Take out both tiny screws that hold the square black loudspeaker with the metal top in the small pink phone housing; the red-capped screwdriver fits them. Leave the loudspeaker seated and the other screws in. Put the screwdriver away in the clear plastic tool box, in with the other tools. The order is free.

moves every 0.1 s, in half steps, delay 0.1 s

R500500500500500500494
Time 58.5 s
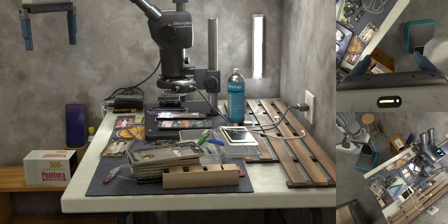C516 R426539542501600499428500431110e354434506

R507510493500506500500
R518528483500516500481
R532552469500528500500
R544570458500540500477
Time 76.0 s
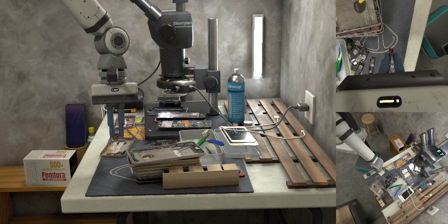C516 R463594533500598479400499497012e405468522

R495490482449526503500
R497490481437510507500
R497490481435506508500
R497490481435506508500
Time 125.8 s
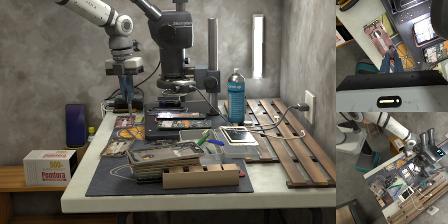C516 R463592620508600500598492480010e399496560

R502504499491386501500
R502504499491386501500
R499504498493386500500
R500502500493394500500
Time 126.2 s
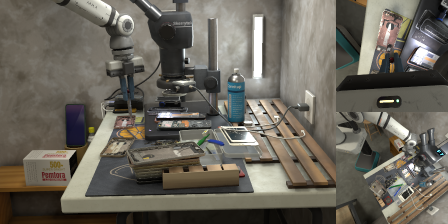C516 R463592620507600500587494549010e399496560

R502494499496430501500
R502486499498480501500
R499486498503540501500
R497492499504586499500
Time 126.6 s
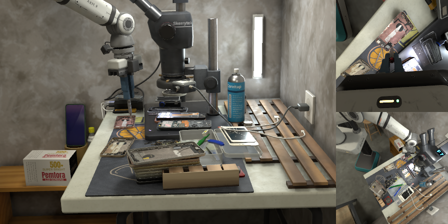C516 R463591620507600500564496577010e399496560

R497500499507610500500
R498500501507614500500
R500500500506612501500
R498500501506612501500
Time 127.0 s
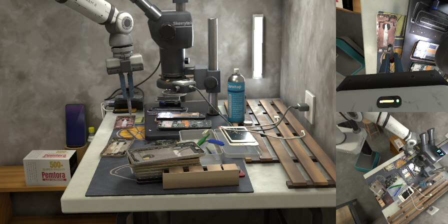C516 R463590620507600500600493500010e399495560

R497500499507614500500
R498498501507614500500
R498498501507614500500
R498500501507614500500
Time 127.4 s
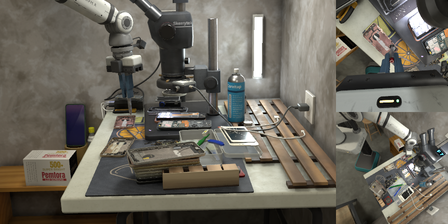C516 R462590620507600500575495434010e399495560

R500500500507612500500
R500500500507612500500
R501500502507614500500
R499500503507614500500
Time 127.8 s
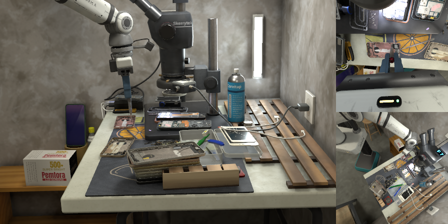C516 R462590620507600500494500400010e398495560

R501500502507614500500
R501500502507614500500
R501498502507614500500
R500498500507612500500
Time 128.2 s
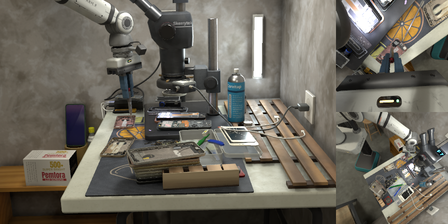C516 R462590621507600500423505437010e399496560

R502500499507612500500
R502500499507614500500
R503500501507614500500
R502498499507606500500
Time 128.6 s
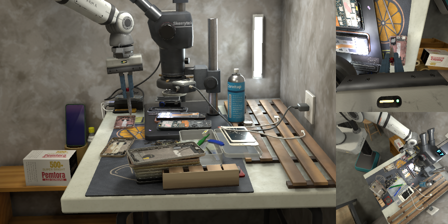C516 R463590621507600500400507503010e399496560

R502498499504568499500
hold
R500500500500504500500
hold
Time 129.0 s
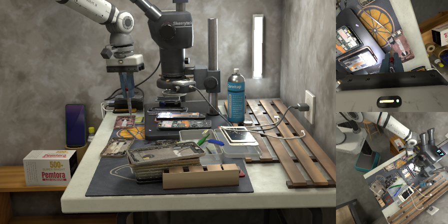C516 R463590621507600500410506542010e399496560

R500502500
R500508500500500500500
R498516501500494500500
R498514501497456499500
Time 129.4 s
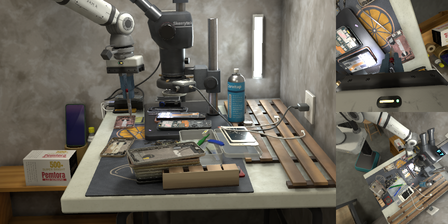C516 R463592621507600500409506541010e399497560

R498504501494414499500
R498504501493390500500
R498504501493386500500
R500504500494386502500
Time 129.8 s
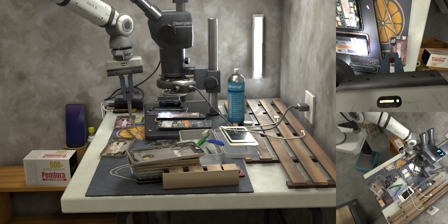C516 R463592621508600499404507473010e399497560

R500504500494384502500
R500504500494384502500
R497504499494386499500
R499504498494386499500
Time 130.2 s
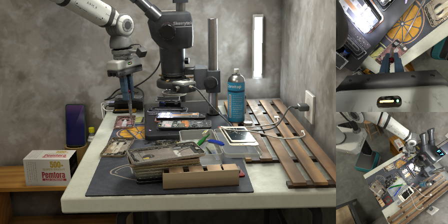C516 R462592621507600500454503411010e399497560

R499504498493384500500
R499504498493384500500
R499504498493386500500
R499504498493386500500
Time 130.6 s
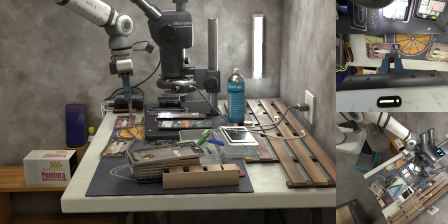C516 R462592620508600500533497406010e399496560

R500504500491386501500
R499504498493386500500
R502504499494384502500
R502504499494384502500
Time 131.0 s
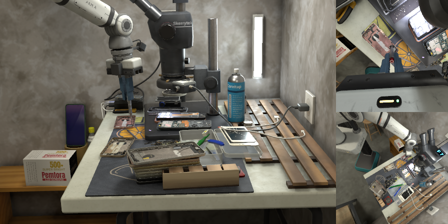C516 R462592620508600500591493460010e399496560

R502504499493386500500
R502504499493386500500
R502504499493386500500
R503504501493384500500
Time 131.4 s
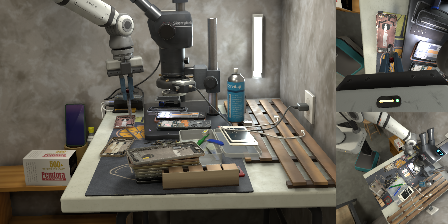C516 R463592620507600500592494539010e399497560

R500502500494392499500
R499494503494430499500
R498486501499480498500
R500488500503540501500
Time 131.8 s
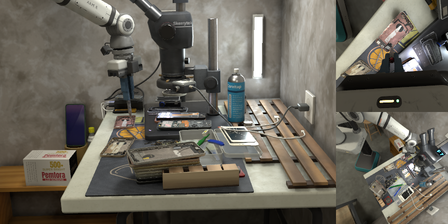C516 R463591621507600500562496578010e399496560

R501492497506586501500
R499500498506608501500
R497500499507612500500
R497500499507612500500
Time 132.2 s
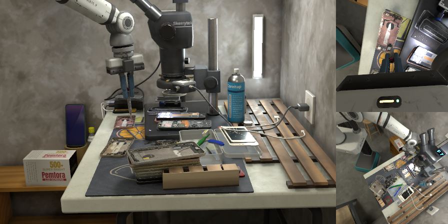C516 R463590620507600500598493520010e399495560

R499500498507614500500
R500500500506614501500
R499498503506614501500
R498500501507612500500
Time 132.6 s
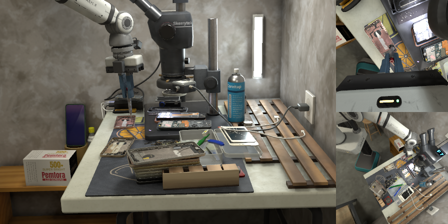C516 R463590620507600499582494442010e399495560

R498500501507612500500
R498498501507614500500
R498500501507614500500
R501500502507614500500
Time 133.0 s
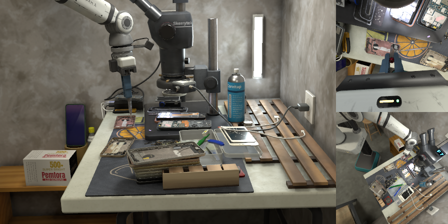C516 R462590621507600500514499401010e398495560

R501500502507614500500
R501500502507614500500
R500500500507612500500
R500498500507612500500
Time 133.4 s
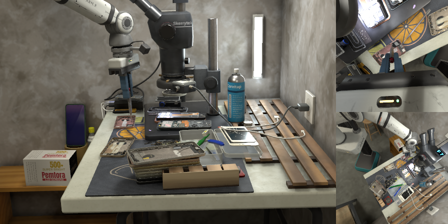C516 R462591621507600500438504422010e398496560

R503498501507614500500
R503500501507614500500
R502500499507614500500
R502500499507614500500
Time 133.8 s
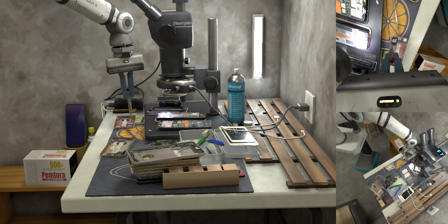C516 R463591621507600500402507482010e399496560

R502498499507606500500
R500500500504568499500
hold
R500498500500504500500
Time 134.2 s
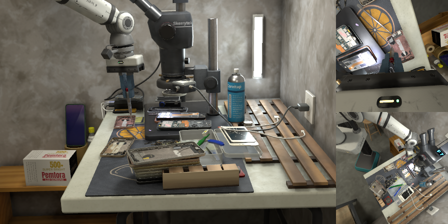C516 R463591621507600500410507542010e399496560

hold
R500502500
R500510500
R500516500500492500500
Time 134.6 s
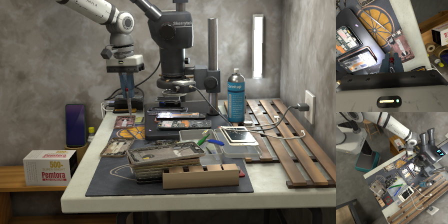C516 R463591621507600500410506542010e399496560

R500512500497456499500
R497504499494414499500
R498504501493392500500
R499504498493386500500
